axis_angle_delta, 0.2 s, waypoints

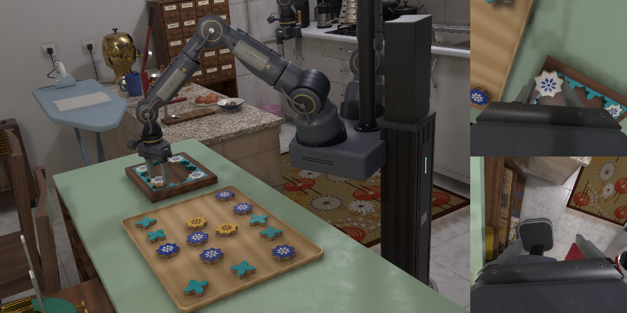R 397 -203 317, 0 0 -100, 0 -100 0, 110. L 447 512 72, 0 0 -100, 100 0 0, 56. Base. Camera -731 1443 694, 62 -69 -36, -77 -63 -11

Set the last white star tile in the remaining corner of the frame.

right position: 0.0 0.0 0.0; rotation: 0.67 -0.74 -0.04 0.1
left position: 1.9 -1.4 -0.6; rotation: -0.42 -0.83 -0.37 0.4; gripper: 5.2
base: 0.0 0.0 0.0
